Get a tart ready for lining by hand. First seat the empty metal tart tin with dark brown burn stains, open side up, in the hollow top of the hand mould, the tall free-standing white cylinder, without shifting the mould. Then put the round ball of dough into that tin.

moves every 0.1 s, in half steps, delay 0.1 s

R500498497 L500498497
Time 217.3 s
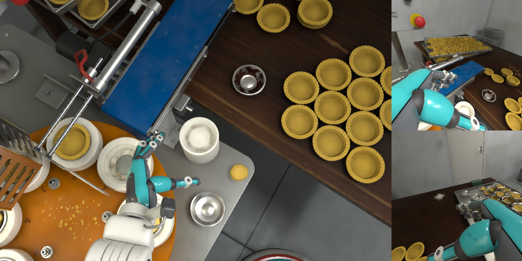C573 R607627278472550582595503530063t510492581i514569582m503570583r492570580l481569568e634633214 L487625279568556547561493421063t510508581i514431582m503430583r492430580l481431568e476649218

R501496496e495506503 L500500497
R501490496e489516507
R500484497e483518509 Le507496495
R500476497e480512510 Le510494490
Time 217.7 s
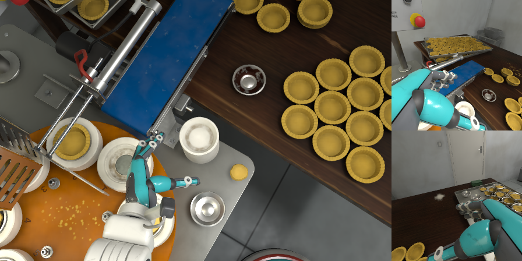C573 R607625278472550582595503530063t510492581i514569582m503570583r492570580l481569568e632635215 L487625279568556547561493421063t510508581i514431582m503430583r492430580l481431568e477649218

R501470496e478504508 Le513492487
R501466496e478496508 Le515490487
R500462497e475490509 L502500497e518488486
R501458498e474488507 Le521486486
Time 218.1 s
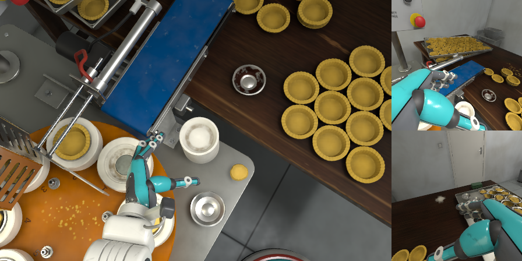C573 R607617278472550582595503530063t510492581i514569582m503570583r492570580l481569568e628634217 L487625279568556547561493421063t510508581i514431582m503430583r492430580l481431568e480646215

R501458498e474486507 Le522484484
R501462496e475486506 Le521484486
R501466496e475488506 Le519484489
R500468497e474490507 L501498496e516486492
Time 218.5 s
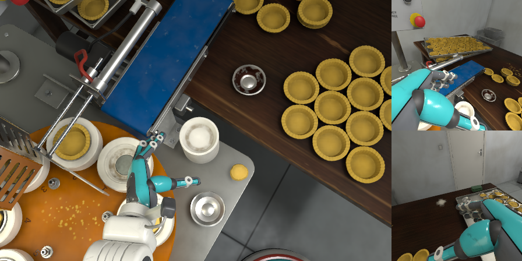C573 R607609278472550582595503530063t510492581i514569582m503570583r492570580l481569568e622631218 L487625279568556547561493421063t510508581i514431582m503430583r492430580l481431568e485643212

R501474498e473494509 Le512486494
R501482498e471502508 L500496497e508490496
R501490496e471508508 Le504494498
Re479508507
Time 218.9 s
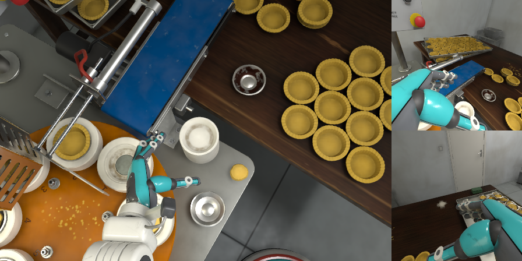C573 R607606278472550582595503530063t510492581i514569582m503570583r492570580l481569568e616632220 L487625279568556547561493421063t510508581i514431582m503430583r492430580l481431568e487641210

hold
hold
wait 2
Lr500505501l500501501
Li501500500m501500500r500525498l501513504
